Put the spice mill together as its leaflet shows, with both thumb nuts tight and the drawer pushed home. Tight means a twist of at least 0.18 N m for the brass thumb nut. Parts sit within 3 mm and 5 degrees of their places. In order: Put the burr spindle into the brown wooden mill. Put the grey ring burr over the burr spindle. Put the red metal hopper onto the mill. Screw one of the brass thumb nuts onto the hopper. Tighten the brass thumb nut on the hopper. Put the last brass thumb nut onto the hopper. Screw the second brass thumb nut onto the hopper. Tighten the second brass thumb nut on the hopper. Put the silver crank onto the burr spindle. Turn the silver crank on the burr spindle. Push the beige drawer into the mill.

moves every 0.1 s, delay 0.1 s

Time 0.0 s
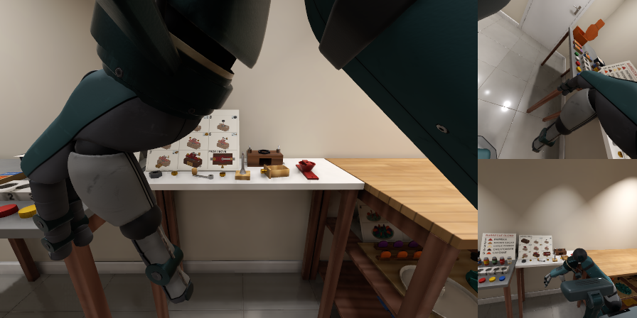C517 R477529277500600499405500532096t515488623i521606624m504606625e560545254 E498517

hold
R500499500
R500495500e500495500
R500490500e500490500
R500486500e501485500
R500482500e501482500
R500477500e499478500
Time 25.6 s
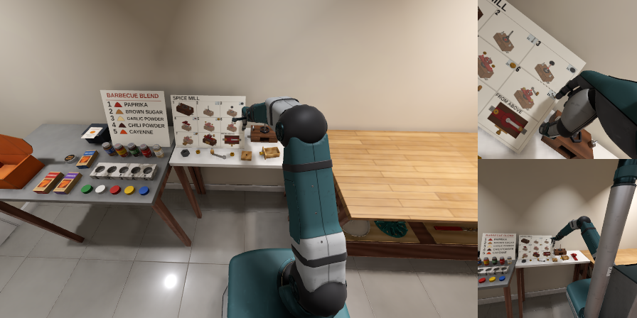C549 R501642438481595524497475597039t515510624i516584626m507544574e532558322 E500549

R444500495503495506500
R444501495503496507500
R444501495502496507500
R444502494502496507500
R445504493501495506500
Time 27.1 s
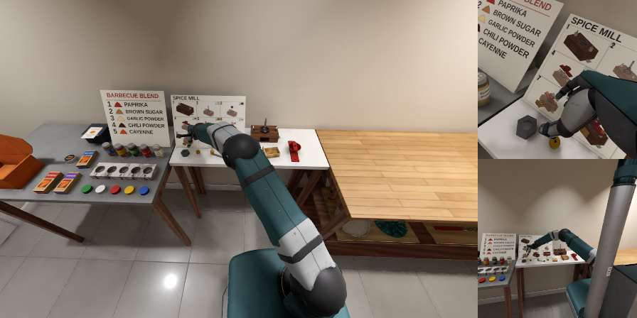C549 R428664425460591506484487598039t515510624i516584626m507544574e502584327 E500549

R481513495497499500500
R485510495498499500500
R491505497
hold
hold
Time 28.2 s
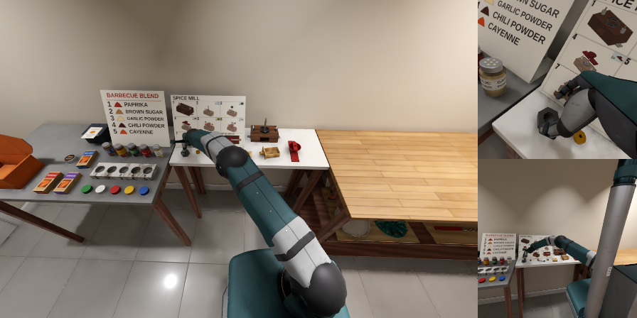C549 R422677423462593497483496599039t515510624i516584626m507544574e497598330 E500549

R501515501497500498500
hold
R500503500
hold
hold
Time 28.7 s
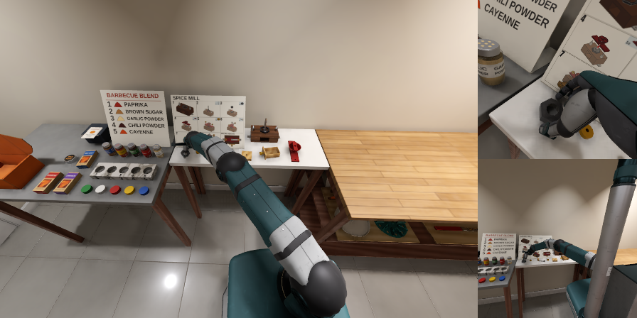C549 R422682423465593494483500599039t515510624i516584626m507544574e496603331 E500549

Rt500506500i500496500
hold
Ri500496500
Rt500504500i500495500
Rt500503500i500495500
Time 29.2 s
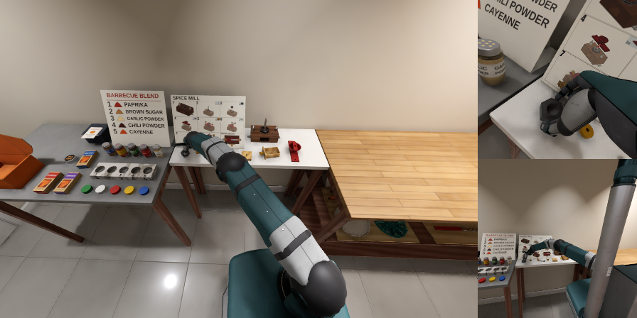C549 R422682423465593494483500599031t515516624i516579626m507544574e496603331 E500549

Rt500503500i500495500
Rt500504500i500494500
Rt500504500i500497500
Rt500502500i500496499
Rt500507499i500491498m500500498
Rt501512498i501486497m500500497
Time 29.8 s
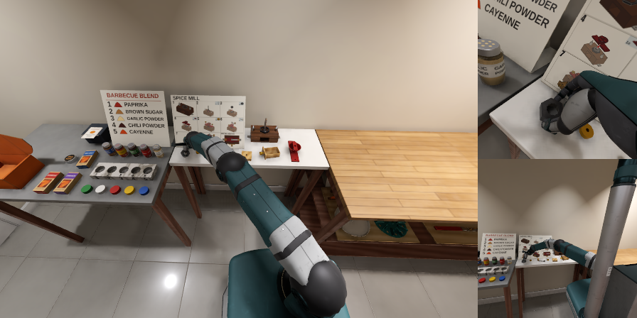C549 R422682423465593494483500599026t515518625i515574626m507544574e496603331 E500549

Rt501514497i502485497m500500497
Rt501515497i502485497m500500497
Rm500500497
Rm500500497
Rm500500497
hold
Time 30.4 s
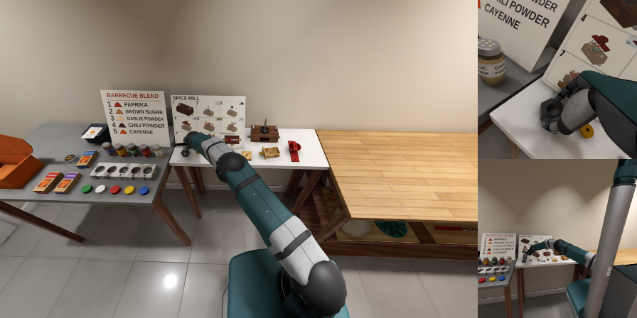C549 R422682423465593494483500599024t515519624i515573625m507544567e496603331 E500549

Ri502485497m500500497
R501500500500503503500
R501500500499506507500m500500497
R502500500499508508500
R502501500499507508500
R502501500500506507500
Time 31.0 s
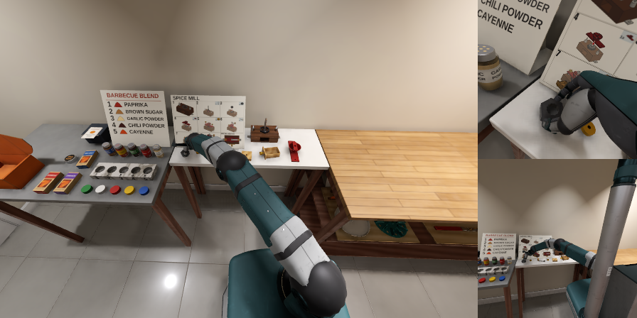C549 R422682423458591496490500600024t515520624i516573625m507544563e497601330 E500549

R501500499500505506500
R501500499500505505500
R501500500500503504500
R500499500500498497500
R499496501500493491500
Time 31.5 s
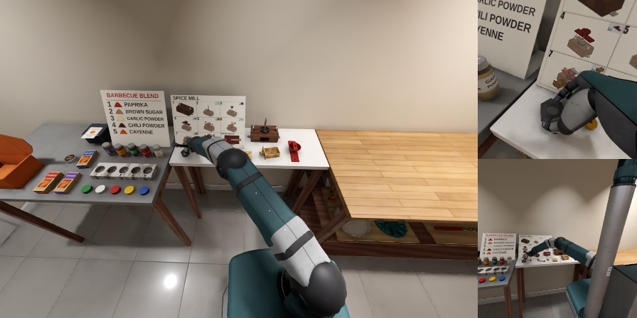C549 R422682423449586500499500600024t515520624i516573625m507544563e497598330 E500549

R499486501500493492500
R502474501
R508460502500501500500
R515452504500502500500
R521448506500503500500
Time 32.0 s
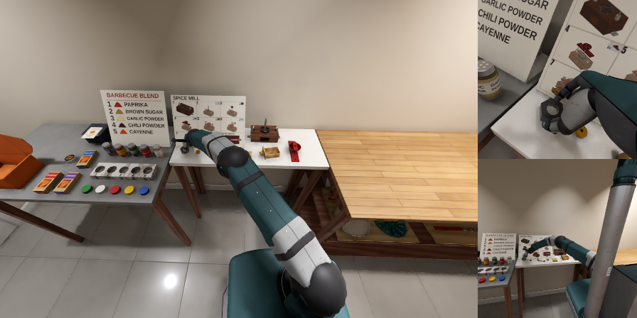C549 R425671424456590497493500600024t515520624i516573625m507544563e500590329 E500549

R525448507500503500500
R529451508500504500500
R534454509500505500500
R541461509500506500500
R547470509500507500500
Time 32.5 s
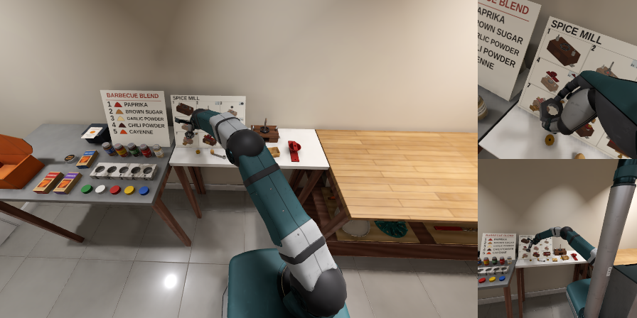C549 R439646428456590501500499600024t515520624i516573625m507544563e509573325 E500549

R553481509499507500500
R556490509499508499500
R557496509500508499500
R558499509500508500500
R558500509500509500500
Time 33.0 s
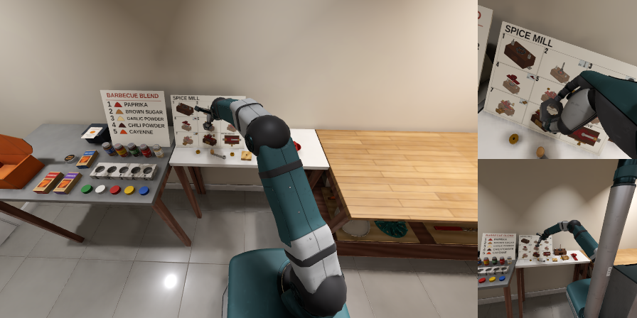C549 R466639433457590506514500599024t515520624i516573625m507544563e521563323 E500549

R559500509500509500500
R559499509500509500500
R559499508499509499500
R559499509500509499500
R559500510500509500500
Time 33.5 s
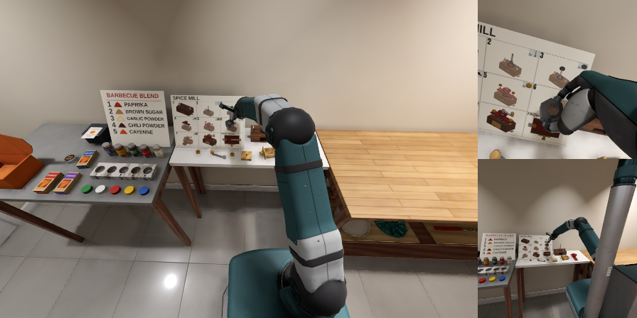C549 R495639437458590513529500596024t515520624i516573625m507544563e532559323 E500549

R557500514500509500500
R555500518500509500500
R550500526500508500500
R544500532500507500500
R538502532500505499500
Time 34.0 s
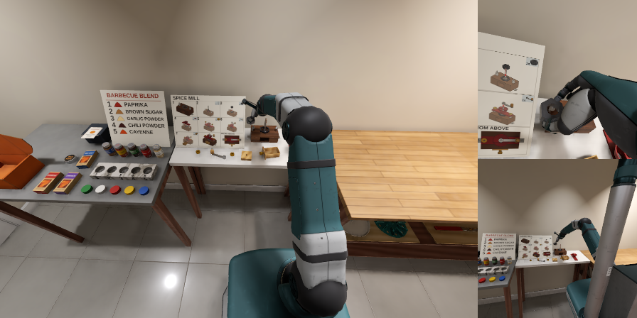C549 R522639447460590519544500590024t515520624i516573625m507544563e540564328 E500549

R534503529500505499500
R531503521500505500500
R529504515501504500500
R524504510501503500500
R519503507501503500500
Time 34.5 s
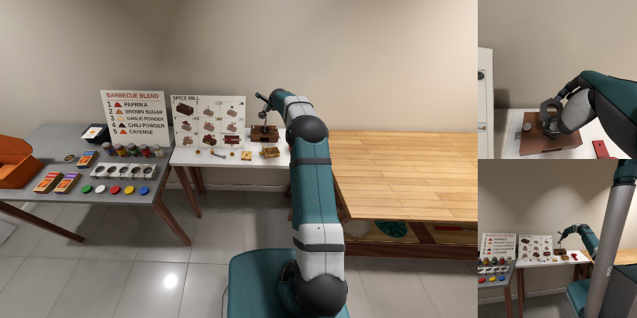C549 R538641459462590522551500586024t515520624i516573625m507544563e546575336 E500549

R511501503
hold
R501499499
hold
R501501500
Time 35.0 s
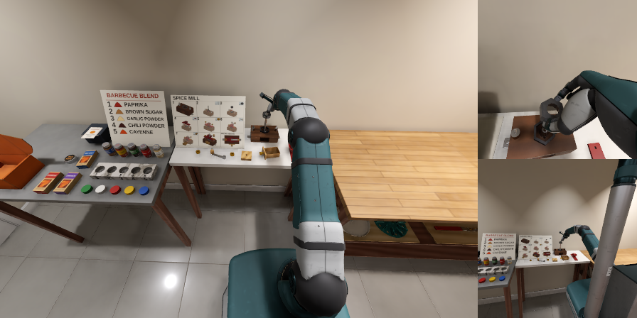C549 R542642460463590523552500585024t515520624i516573625m507544563e547575336 E500549

R501510500498500500500
R501521500496500500500
R501531500t503515497i501485497m500501499
R500533500
R500531499
